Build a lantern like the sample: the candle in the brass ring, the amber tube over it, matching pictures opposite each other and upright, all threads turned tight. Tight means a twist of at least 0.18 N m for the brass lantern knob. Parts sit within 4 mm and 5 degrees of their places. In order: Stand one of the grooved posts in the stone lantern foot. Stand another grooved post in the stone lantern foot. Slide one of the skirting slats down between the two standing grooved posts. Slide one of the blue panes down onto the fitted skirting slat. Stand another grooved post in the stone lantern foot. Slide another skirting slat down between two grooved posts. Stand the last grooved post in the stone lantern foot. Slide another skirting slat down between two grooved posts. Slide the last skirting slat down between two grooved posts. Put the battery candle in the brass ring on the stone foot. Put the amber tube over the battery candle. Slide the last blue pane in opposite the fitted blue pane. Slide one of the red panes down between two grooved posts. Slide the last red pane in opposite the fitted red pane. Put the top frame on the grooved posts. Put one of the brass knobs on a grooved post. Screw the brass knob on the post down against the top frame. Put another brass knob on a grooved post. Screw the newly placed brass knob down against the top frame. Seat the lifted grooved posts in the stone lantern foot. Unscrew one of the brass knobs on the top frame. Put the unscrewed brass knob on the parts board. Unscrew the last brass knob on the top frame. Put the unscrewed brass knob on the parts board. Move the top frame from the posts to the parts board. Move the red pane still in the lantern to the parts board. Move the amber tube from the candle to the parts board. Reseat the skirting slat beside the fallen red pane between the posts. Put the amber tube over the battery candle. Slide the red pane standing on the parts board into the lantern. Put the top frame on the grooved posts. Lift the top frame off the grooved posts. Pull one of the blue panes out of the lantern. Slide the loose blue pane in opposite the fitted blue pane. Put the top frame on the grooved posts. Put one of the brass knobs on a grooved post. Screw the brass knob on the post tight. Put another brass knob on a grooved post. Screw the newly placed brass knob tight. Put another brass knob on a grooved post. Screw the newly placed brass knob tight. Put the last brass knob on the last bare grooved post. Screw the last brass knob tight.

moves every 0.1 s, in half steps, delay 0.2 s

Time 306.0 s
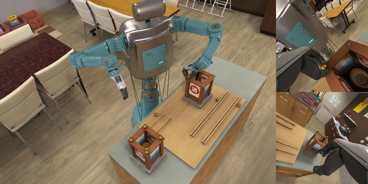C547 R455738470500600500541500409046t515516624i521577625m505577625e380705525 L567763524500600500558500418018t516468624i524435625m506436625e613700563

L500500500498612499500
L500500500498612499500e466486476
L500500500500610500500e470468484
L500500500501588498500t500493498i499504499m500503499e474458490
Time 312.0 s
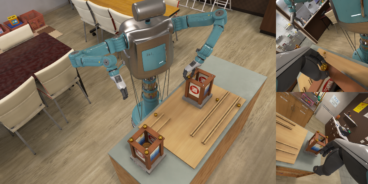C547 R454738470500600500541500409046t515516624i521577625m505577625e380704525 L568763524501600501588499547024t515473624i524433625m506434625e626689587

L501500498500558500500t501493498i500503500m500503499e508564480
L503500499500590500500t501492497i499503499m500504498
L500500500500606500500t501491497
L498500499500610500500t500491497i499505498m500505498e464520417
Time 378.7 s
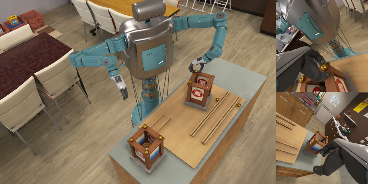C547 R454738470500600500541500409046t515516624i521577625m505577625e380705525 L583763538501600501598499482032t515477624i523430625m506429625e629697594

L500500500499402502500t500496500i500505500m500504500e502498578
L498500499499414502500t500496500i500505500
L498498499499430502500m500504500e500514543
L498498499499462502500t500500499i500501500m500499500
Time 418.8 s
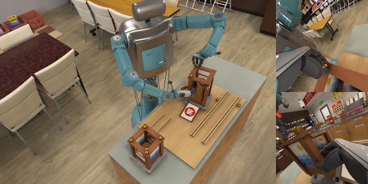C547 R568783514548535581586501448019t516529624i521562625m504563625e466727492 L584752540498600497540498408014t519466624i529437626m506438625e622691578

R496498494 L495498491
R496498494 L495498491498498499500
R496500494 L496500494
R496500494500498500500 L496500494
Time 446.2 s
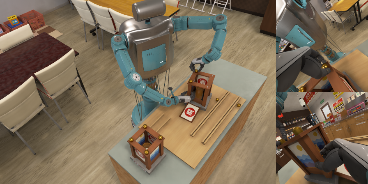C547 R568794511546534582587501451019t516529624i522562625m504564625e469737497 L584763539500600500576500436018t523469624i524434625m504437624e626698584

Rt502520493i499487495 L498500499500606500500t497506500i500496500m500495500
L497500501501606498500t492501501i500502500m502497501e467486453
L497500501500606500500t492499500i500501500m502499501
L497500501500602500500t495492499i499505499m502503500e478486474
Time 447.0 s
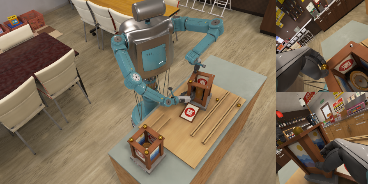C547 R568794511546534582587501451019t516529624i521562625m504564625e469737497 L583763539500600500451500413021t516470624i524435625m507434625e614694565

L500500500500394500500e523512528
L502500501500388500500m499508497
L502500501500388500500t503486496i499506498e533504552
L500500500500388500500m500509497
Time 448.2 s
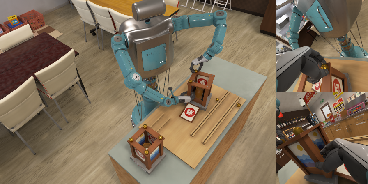C547 R568794511546534582587501451018t516530624i521562625m504564625e469737497 L584763539501600501599499515017t516468624i524436625m506435625e631699601

L498500499500424500500t501491498i499504499m500504499
L496498499499460502500t500498500i500501500m500501500
L500500500500504500500t500501500i500499500m500499500
Re501500498 L503500499500552500500t500501500i500498500m500498500e504512469
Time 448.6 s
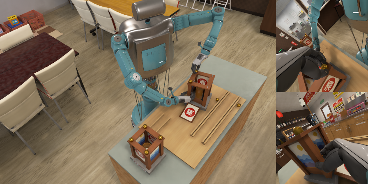C547 R568794511546534582587501451018t516530624i521562625m504564625e469737497 L583763539500600500572500569018t516468624i524436625m506435625e631700617

L501500498502584501500t500501500i500497500m500498500
L499500497502602501500t500502500i500497500m500497500
L499500497500610500500t500504499i500496500m500497500
L498500499500612500500m500498500e484494397
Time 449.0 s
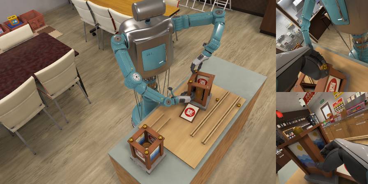C547 R568794511546534582587501451018t516530624i521562625m504564625e469737497 L584763539500600500594500534023t516471624i524433625m506433625e631701612

L498500499500612500500t500504500
L498500499500612500500m500499500
L498500499500612500500t499503501e465492409
L500500500500610500500i500499500e460480416
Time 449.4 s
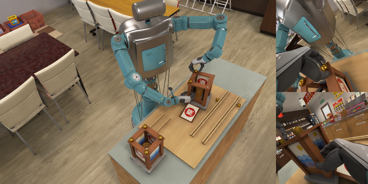C547 R568794511546534582587501451018t516530624i521562625m504564625e469737497 L583763539500600500589500455030t516475624i524430625m506430625e629701591

L500500500499610497500t500499500i500501500m500501500
L498500499501610498500t500495499i499501500e465492441
L498500499500612500500t500497500i500501500e469488453
L498500499500612500500t500496500i500504500m500504500e470474462
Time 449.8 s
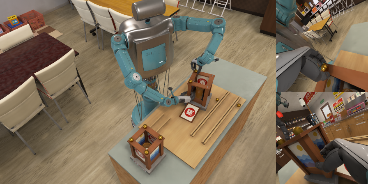C547 R568794511546534582587501451018t516530624i521562625m504564625e470737498 L583763539500600500528500404031t515476624i524430625m506430625e621699574

L500498500500602500500m500504500e472464472
L499500502500562500500t500496500i500504500m500504500
L499500502500512500500t499500500i500499500m500499500
L500502500500454500500t500495499i499502500m500502500
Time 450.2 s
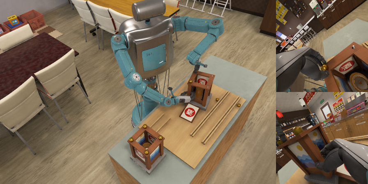C547 R568794511546534582587501451018t516530624i521562625m504564625e469737497 L583763539500600500454500411023t515472624i524434625m506434625e615694565

L500502500500412500500t501489497i499505499m500505498e518510520
L502500501500392500500t502484495i499508498m500508497
L502498501500388500500e531508542
L502498501500388500500t502485496i499507498
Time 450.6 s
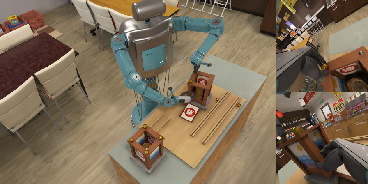C547 R568794511546534582587501451018t516530624i521562625m504564625e469737497 L583763539500600500491500400019t514469624i524435625m506435625e616694566

L502498501500388500500t502486496m499507498
L502500501500388500500
L501500503500390500500
L501498503500390500500e534502595
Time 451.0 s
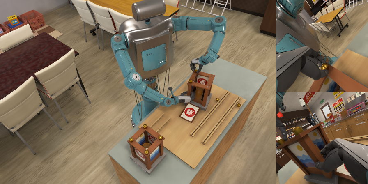C547 R568794511546534582587501451018t516530624i521562625m504564625e469737497 L583763539501600500568500426018t514468624i524435625m506436625e623697577

L499498502499390502500
L499500502499390502500
L499500502500390500500e509502602
L499498502500398500500
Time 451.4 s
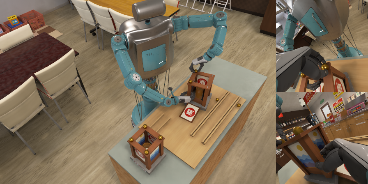C547 R568794511546534582587501451018t516530624i521562625m504564625e469737497 L583763539500600500600500499018t514468624i524435625m506436625e630699597

L499500502500406500500
L497500501500430500500
L498498499499466502500
Lt503488496m500505498
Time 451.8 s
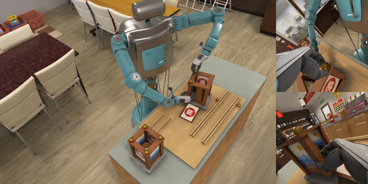C547 R568794511546534582587501451018t516530624i521562625m504564625e470737497 L584763539500600500576499565018t514468624i524435625m506436625e631700615

L500500500500498500500t502491498i499505499m500503499
hold
hold
hold
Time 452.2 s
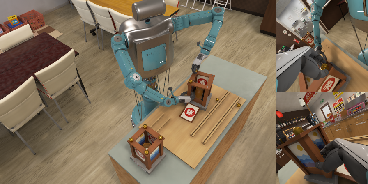C547 R568794511546534582587501451018t516530624i521562625m504564625e469737497 L583763539500600500570500571018t515469624i524435625m506436625e631701618

L500500500500502500500t501495498i500503499m500502499
L500500500500512500500t500500499i500500499m500501500
L500500500501544498500t500501500i500499500m500499500e504502474
L501500498500576500500t500501500i500498500m500498500
L501500498500598500500t500502500i500498500m500497500
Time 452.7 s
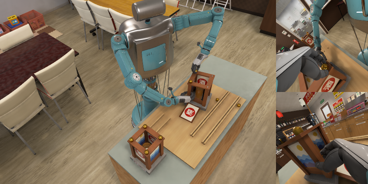C547 R568794511546534582587501451018t516530624i521562625m504564625e470737497 L583763539500600500572500569020t515470624i524435625m506436625e631700618

L501500498500608500500t500503500i500497500m500497500
L498500499500610500500t500505500i500496500m500496500
Ri499486495m501493498 L498500499500610500500t500505500i500497500m500496500
L498500499500612500500
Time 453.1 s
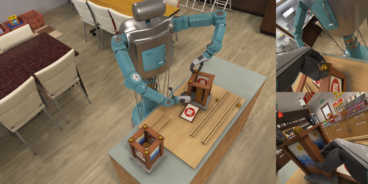C547 R568794511546534582587501451018t516530624i521562625m504564625e469737497 L584763539500600500599500510024t515472624i524432625m506433625e631701603

L498500499500612500500e466494405
L501500498501612498500e463486414
L500500500499612497500e461482424
L500500500500610500500t501499500
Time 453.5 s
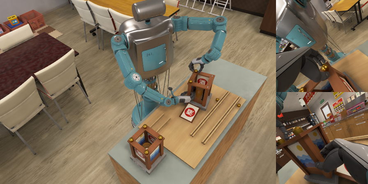C547 R568794511546534582587501451018t516530624i521562625m504564626e469737497 L583763539499600500582500442032t515476624i524429625m506429625e626701583

L500500500500610500500t501495500i500502500m500502500e468490451
L498500499498610499500t500498500e466472456
L497500501499610497500t500497500i500504500m501504500e471460469
L499500502501576498500t500498500i500504500m501504500
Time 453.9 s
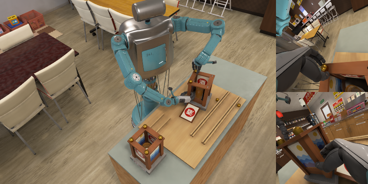C547 R568794511546534582587501451018t516530624i521562625m504564626e469737497 L583763539499600500503500400031t515475624i524430625m506430625e618699569

Lm500504500
L500500500499470502500t500498500i500504500m500504500
L500500500499422502500t500498500e515508517
L503500499500396500500i500501500m500501500
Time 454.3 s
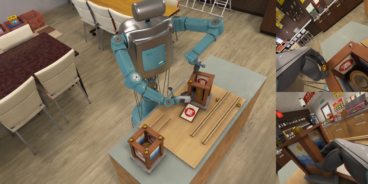C547 R568794511546534582587501451018t516530624i521562625m504564626e469737497 L583763539500600500451500413023t515472624i524434625m507434625e614694565

L503500499500388500500t501492498i499503499m500503498e530510540
L500500500500388500500t502486496i499505498m499506497
L500500500500388500500i499505498m499507497
L502500501500390500500t501490498i499505499
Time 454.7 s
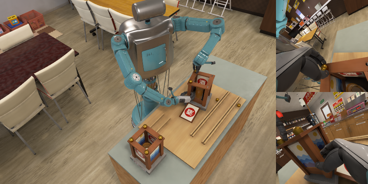C547 R568794511546534582587501451018t516530624i521562625m504564626e469737497 L583763539500600500516500401020t515471624i524436625m507435625e618696570

L501498503500390500500t500493498i499504499m500507498e537508581
L499498502499390502500
L499500502499388502500m500506498e529504602
L502500501500388500500
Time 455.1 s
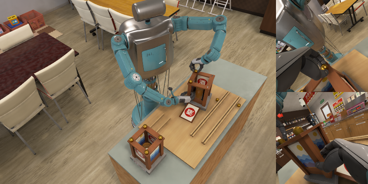C547 R568794511546534582587501451018t516530624i521562625m504564626e469737497 L583763539501600500583499445018t516469623i523437625m506436625e626698585

L499500502500390500500
L499500502500394500500t500490497
Re501500498 L500500500500402500500t501488497i500504499m500507498e502502578
L498498499499422502500t500493499i500503500m500504499
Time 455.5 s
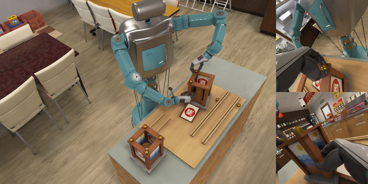C547 R568794511546534582587501451018t516530624i521562625m504564626e469737497 L583763539501600500597499523018t515470623i523437624m506436625e631700606

L498498499499460502500t500499500i500501500m500501500
L500500500500504500500t500501500i500499500m500499500
Re500502500 L503500499500550500500t500502500i500498500e504510469
L503500499500584500500t500502500i500497500m500498500
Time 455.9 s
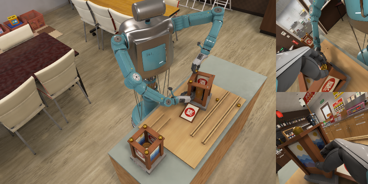C547 R568794511546534582587501451018t516530624i521562625m504564626e469737497 L583763539500600500572500570019t515470624i524437625m506436625e631700618

L499500497502602501500t500503500i499497500m500497500
L499500497500610500500i499497500m500497500
L498500499500612500500i499498499
L498500499500612500500e479498401
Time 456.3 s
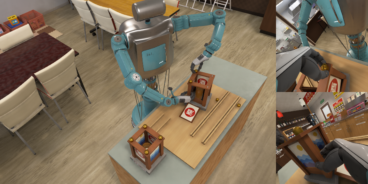C547 R568794511546534582587501451018t516530624i521562625m504564626e469737497 L584763539500600500597500525024t515473624i524434625m506433625e631701607

L498500499500612500500t500502500i501499500m500498500
L500500500500612500500i501498501e465486409
L500500500501610498500t500502500m500498500
L500500500499610497500t500500501i500500501m500501500e463486430
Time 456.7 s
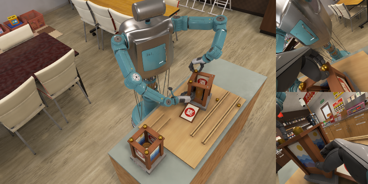C547 R568794511546534582587501451018t516530624i521562625m504564626e469737497 L583763539500600500584500446028t515474624i523432624m506431625e627702586

L498502499498612499500t500497500i500501500m500502500
L498500499500612500500t500499500e466484450
L498500499500610500500t500495500i500505500m500505500e465464458
L499500502500602500500m500505500
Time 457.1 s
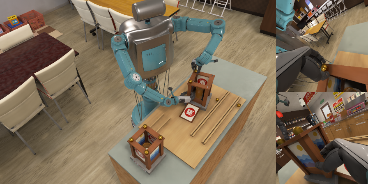C547 R568794511546534582587501451018t516530624i521562625m504564626e469737497 L583763539500600500517500402030t515475624i524431625m506431625e620699571

L499500502501562498500i500504500
R500500500 L500500500500512500500t500498499m500502499
L501500498500456500500t501492498i500504499m500503499e506500507
L502500501500412500500t501489497i499505498m500504498
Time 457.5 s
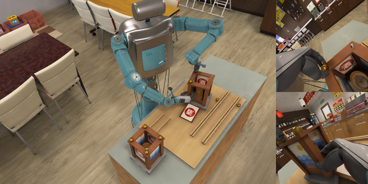C547 R568794511546534582587501451018t516530624i521562625m504564626e469737497 L583763539500600500452500412021t515471624i524435626m506436625e614695565

L502500501500392500500t501492498i499504499e524508531
L502500501500388500500t502491498i499504499
L502498501500388500500t502490497i499505498m500504498
L502500501500388500500t503488496i499506498m500505498
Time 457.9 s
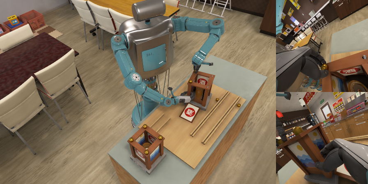C547 R568794511546534582587501451018t516530624i521562625m504564626e469737497 L583763539500600500501500400018t514469624i523436625m506437625e617696568

L502500501500388500500t503487496i499507498m499506498
Rt502520494m501492497 L499498502500388500500e537504587
L499498502499388502500t503486496i499508498m499507498
L499498502497390501500m500507498
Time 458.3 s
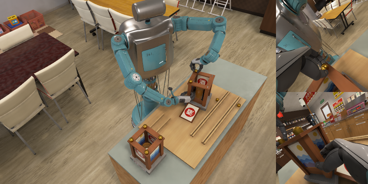C547 R568794511546534582587501451018t516530624i521562625m504564626e469737497 L583763539501600500575500433018t515469623i523435625m506437624e625699582

L501498503498390499500e520502602
L499500502500390500500
L499500502500396500500
L499500502500404500500t502488496m500505498
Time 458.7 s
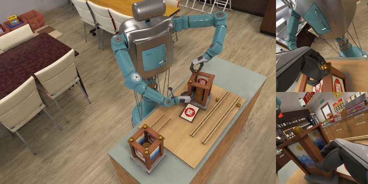C547 R568794511546534582587501451018t516529624i521562625m505563626e469737497 L584763539501600500600499509017t515469624i524436625m506438625e631700602

L497498501499432502500
L497498501499468502500t501489497i499507498
hold
Lm500504498
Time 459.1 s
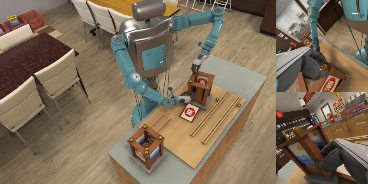C547 R568794511546534582587501451018t516529624i521562625m505563626e469737497 L583763539500600500573500569017t515469624i524436625m506438625e631701618

L499500502500500500500
Lt502489497i499506498
L500498500500502500500t501495499i500503500m500502500
L500498500500504500500t500501500i500499500m500500501
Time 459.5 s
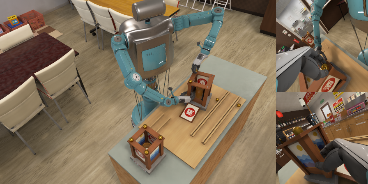C547 R568794511546534582587501451018t516529624i521562625m505563626e469737497 L583763539500600500570500571018t515469624i524436625m506438624e631702618

L500500500500528500500t500501500m500499500
L500500500501564498500t500502500i500498500m500498500
L501500498500592500500t500502500i500498500
L501500498500604500500t500503500i500497500m500496500
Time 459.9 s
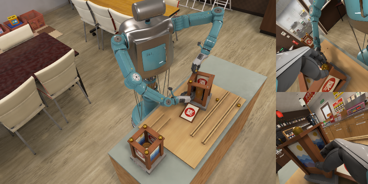C547 R568794511546534582587501451018t516529624i521562625m505563626e469737497 L583763539500600500576500565020t515471624i524434625m506437625e631701617

L498500499500610500500t500505500i500495500m500493500
L498500499500612500500i500497500e482492394
L499500497500612500500m500497500
Rt503520493 L501500498500612500500
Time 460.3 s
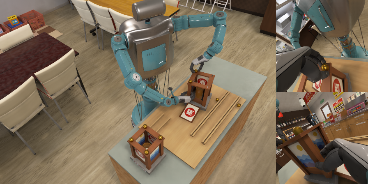C547 R568794511546534582587501451018t516529624i521562625m505563626e469737497 L583763539500600500600500498027t515474624i524431625m506432625e631701600

L500500500500612500500e465492413
L500500500499610497500e459476419
L498500499499610497500t500499500
L497500501500610500500t501494499i500503499m500503499e465488446
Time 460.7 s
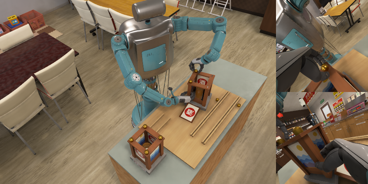C547 R568794511546534582587501451018t516529624i521562625m505563626e469737497 L583763539499600500566501425032t515476624i524429625m506429625e624700580

L499502502500610500500t500497500i500504500m500504500
L501500498500612500500t500497500i500504500m500504500e471476465
L498500499500594500500t500499501i500503501m500504501e472464474
L497498501501548498500t500498501i500504500m500504500
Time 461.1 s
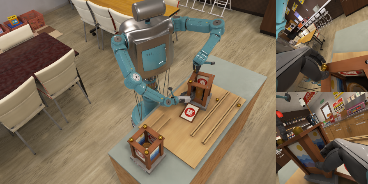C547 R568794511546534582587501451018t516529624i521562625m505563626e469737497 L583763539500600500491500400026t515473623i524432625m506431625e617697568

L499500502500494500500t500497500
L502502501500440500500m500502499
L502500501500404500500t501491497i499504499m500504498e521510523
L500500500500390500500t502486496i499506498m500507497
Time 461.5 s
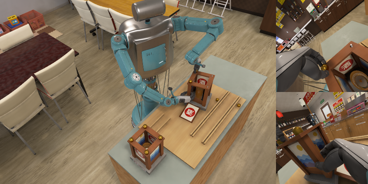C547 R568794511546534582587501451018t516529624i521562625m505563626e469737497 L583763539500600500455500411021t515471624i524436625m506435625e614693565

L502498501500388500500t502486496i499507498e535510548
L502498501500388500500t502486496i499509497m500508497
L502498501500388500500
L500498500498390499500i498508498
